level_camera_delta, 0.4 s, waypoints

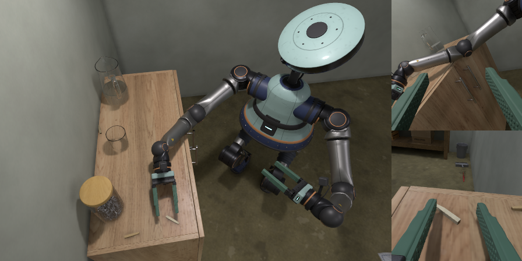R -93 880 291, 15 31 -94, -99 0 -16, 56. L 280 787 414, -65 7 76, 71 40 58, 80. Camera 917, 1 80 59, 100 -1 0

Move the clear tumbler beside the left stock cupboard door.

R505523492500500501486 L500500500
